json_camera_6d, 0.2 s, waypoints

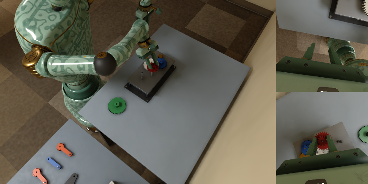R 82 -148 1014, 35 74 58, -74 60 -30, 32. L 38 -407 1137, 0 46 89, -63 69 -36, 46. Base. Camera 1803, -1 -47 -88
{"right": {"position": [0.082, -0.148, 1.014], "rotation": [0.569, 0.320, -0.758, -0.742, 0.597, -0.305], "gripper": 0.032}, "left": {"position": [0.038, -0.407, 1.137], "rotation": [0.773, 0.561, -0.297, -0.635, 0.686, -0.357], "gripper": 0.046}, "base": [0.000, 0.000, 0.000]}

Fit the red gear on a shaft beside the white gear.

{"right": {"position": [0.082, -0.142, 1.023], "rotation": [0.565, 0.318, -0.762, -0.742, 0.600, -0.300], "gripper": 0.000}, "left": {"position": [0.039, -0.407, 1.137], "rotation": [0.773, 0.561, -0.297, -0.635, 0.686, -0.357], "gripper": 0.046}, "base": [0.000, 0.000, 0.000]}
